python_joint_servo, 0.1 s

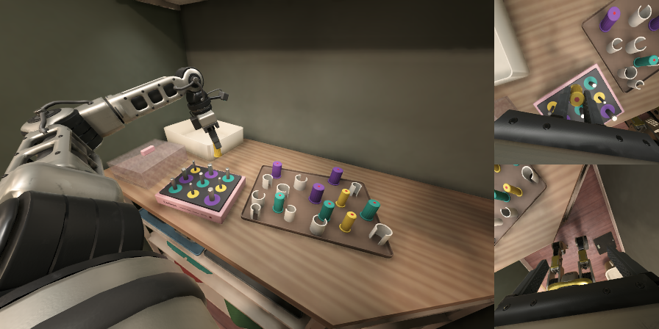R joints 123 41 -88 118 -57 98 -100, 317 -126 270, 0 0 -100, 0 -100 0, 110. L joints 133 89 -119 92 -84 90 -18, 404 503 175, 24 -10 -96, -37 -93 0, 24. Torso joints 404. Base. Head 44 34. Camera 103 62 436, 60 58 -56, 70 -72 0
right.servo_j([2.140, 0.714, -1.542, 2.055, -0.996, 1.715, -1.751])
right.gripper.move(0.110)
left.servo_j([2.325, 1.552, -2.078, 1.610, -1.463, 1.565, -0.307])
left.gripper.move(0.024)
torso.move(0.404)
base.move(0.000, 0.000, 0.000)
head.move(0.771, 0.591)

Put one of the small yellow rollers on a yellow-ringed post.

left.servo_j([2.350, 1.650, -2.006, 1.567, -1.533, 1.673, -0.372])
left.gripper.move(0.021)
